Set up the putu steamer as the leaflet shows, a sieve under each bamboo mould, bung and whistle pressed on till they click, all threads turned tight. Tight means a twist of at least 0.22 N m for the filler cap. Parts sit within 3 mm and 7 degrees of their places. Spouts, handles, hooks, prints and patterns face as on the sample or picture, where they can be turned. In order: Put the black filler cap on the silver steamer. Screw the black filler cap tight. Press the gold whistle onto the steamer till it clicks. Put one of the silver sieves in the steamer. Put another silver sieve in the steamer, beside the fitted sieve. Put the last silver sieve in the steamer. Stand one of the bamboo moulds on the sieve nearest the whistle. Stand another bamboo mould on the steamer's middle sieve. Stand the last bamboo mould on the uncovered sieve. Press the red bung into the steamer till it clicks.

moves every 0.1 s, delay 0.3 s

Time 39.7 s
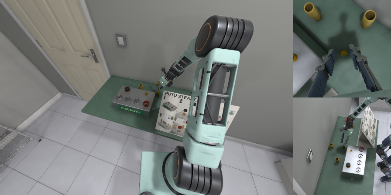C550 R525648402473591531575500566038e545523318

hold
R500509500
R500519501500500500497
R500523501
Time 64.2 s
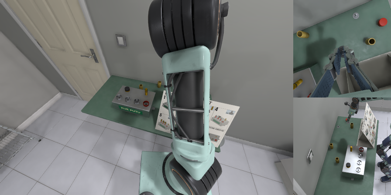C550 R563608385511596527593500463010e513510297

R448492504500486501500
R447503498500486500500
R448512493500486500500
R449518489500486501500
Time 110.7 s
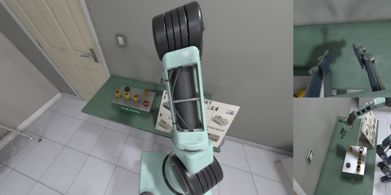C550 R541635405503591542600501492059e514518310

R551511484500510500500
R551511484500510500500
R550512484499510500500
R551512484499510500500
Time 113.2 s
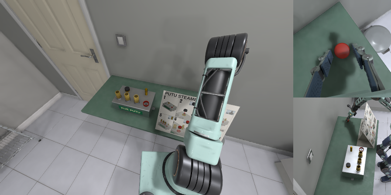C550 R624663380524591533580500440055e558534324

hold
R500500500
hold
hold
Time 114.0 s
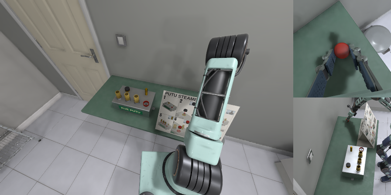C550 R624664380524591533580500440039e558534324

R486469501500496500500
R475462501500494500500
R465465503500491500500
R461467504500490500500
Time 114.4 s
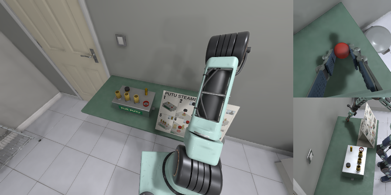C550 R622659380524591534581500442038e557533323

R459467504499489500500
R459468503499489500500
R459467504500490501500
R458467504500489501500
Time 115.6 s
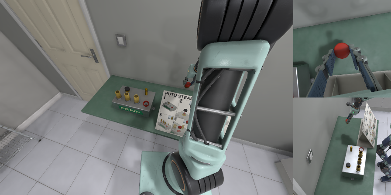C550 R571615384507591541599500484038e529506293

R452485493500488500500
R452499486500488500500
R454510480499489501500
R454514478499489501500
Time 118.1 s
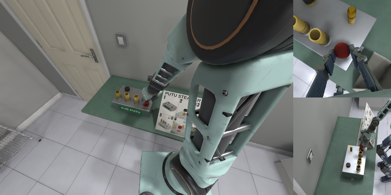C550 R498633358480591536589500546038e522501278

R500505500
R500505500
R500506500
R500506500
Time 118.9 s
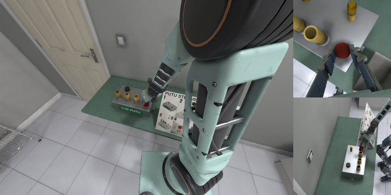C550 R498638358481591536589501547038e521503283

R499511499
R499513500
hold
hold
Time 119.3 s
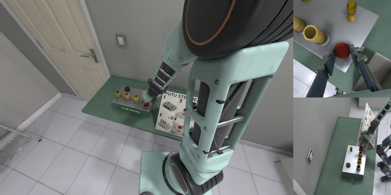C550 R498638359480591537589500546038e522503285

hold
R499506500
R499500500498500499500
R499499499
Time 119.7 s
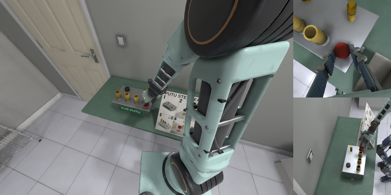C550 R497638359480590538589500547038e523503285

hold
hold
R500499499499500500516
hold
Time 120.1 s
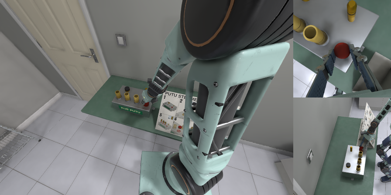C550 R498638358481591537589500546038e522503283

hold
hold
R500498501
R499485503501498499500
R498470504502496497503
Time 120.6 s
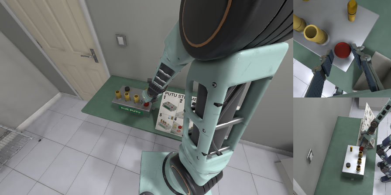C550 R498638358481591536589500547055e521503283

R497459505502494495500
R497459507502493494500
R500473506
R501491503e498499494
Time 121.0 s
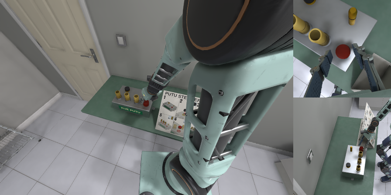C550 R497631359482591537587498549058e521501277

Re491500498
R499501500500499499500
Re491501498
Re489501496
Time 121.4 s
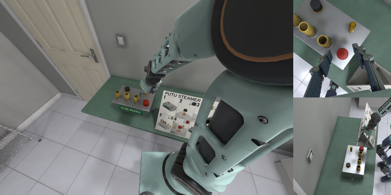C550 R497620361484591537584493554058e523499269

Re489501496
R500500500e488501496
Re486502496
Re484502496
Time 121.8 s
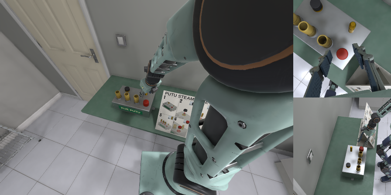C550 R497620361484592537583492555058e520500268

R500500500e482503495
Re481504495
Re479505495
Re476507495
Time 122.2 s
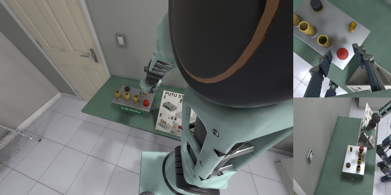C550 R497620361484592537583492555058e514501267

R500500500e474508495
Re472510495
Re470512495
R500500500500500500503e468515495
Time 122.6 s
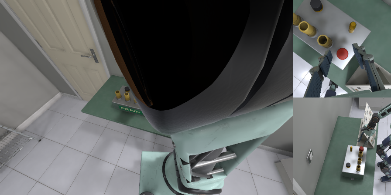C550 R497620361484592537583492555058e505503265

R499490502501498499500e474512491
R499475505502496497500e482509486
R499471505502495496500e484508486
R499479503501496497500e486508491
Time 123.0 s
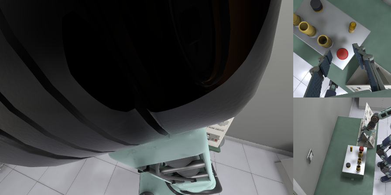C550 R497620361484592537583492555058e492508263

R499489502501498498500
R500496501
hold
hold
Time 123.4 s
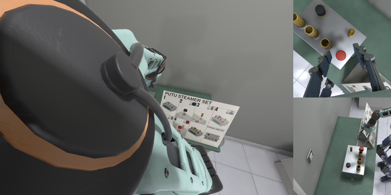C550 R496610363486591538579487560061e485512258

hold
hold
hold
hold
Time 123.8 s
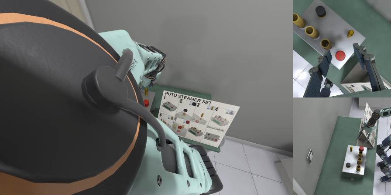C550 R496609363487591539579486560061e484512257

hold
hold
hold
hold
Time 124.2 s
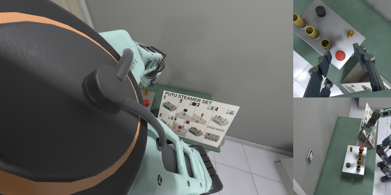C550 R496609363487591539579486560061e484512257

hold
hold
hold
hold
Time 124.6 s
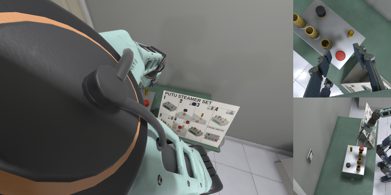C550 R496609363487591539579486560061e484512257

done
